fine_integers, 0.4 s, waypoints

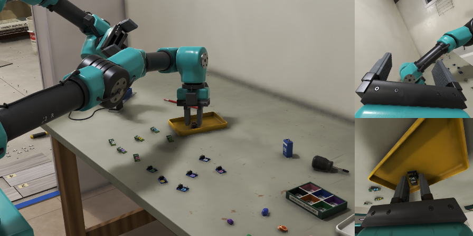R 779 81 27, -14 -15 -98, 71 -70 1, 25. L 666 276 278, 12 -91 39, -74 -35 -57, 94. Camera -104 -1167 660, 51 77 -38, 82 -57 -4
77913,8055,2668,28065,11720,-2847,2482,66585,27636,27833,7181,-12650,20444,9382

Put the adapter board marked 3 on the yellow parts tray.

77935,8043,3668,28078,11716,-2829,2482,66587,27643,27831,7167,-12630,20458,9383
